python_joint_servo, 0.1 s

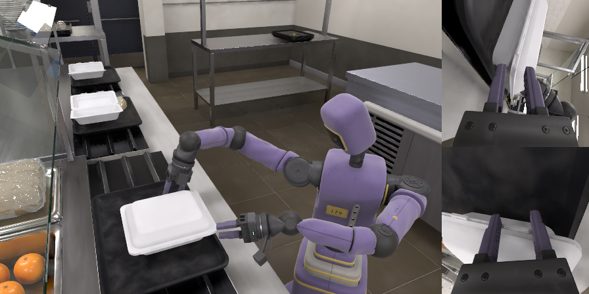R joints 51 110 -25 84 95 -86 -60, 304 -514 70, 29 -24 -93, -64 67 -37, 35. L joints 100 -14 -83 71 -132 23 -53, 407 -305 75, 31 -93 -20, 7 -19 98, 22. Torso joints 156. Camera 1014 -62 680, -82 -33 -47, -38 93 0
right.servo_j([0.886, 1.921, -0.429, 1.466, 1.664, -1.495, -1.042])
right.gripper.move(0.035)
left.servo_j([1.743, -0.243, -1.441, 1.248, -2.306, 0.394, -0.924])
left.gripper.move(0.022)
torso.move(0.156)

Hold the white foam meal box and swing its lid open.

right.gripper.move(0.042)
left.servo_j([1.771, -0.280, -1.480, 1.166, -2.223, 0.336, -0.972])
